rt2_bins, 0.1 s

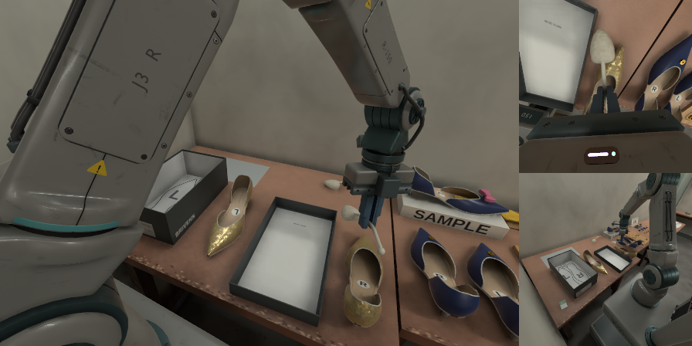R 465 -262 113, -14 -6 -99, 50 -86 -2, 6. Base. Camera 43 -219 449, 77 37 -52, 44 -90 1

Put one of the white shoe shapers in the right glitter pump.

0 112 126 131 127 132 105 255 128 128 128
